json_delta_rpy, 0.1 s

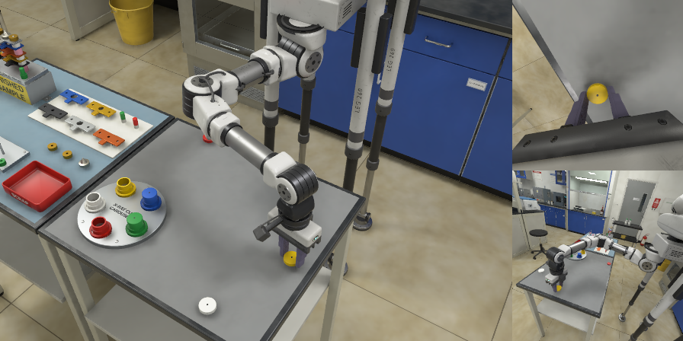R 736 262 26, 1 1 -100, -19 -98 -1, 35. Base. Camera 1393 579 972, -62 -39 -69, -53 85 0

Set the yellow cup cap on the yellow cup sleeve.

{"arm": {"position": {"x": 1.2, "y": -15.8, "z": 8.2}, "grip": 0.29}}
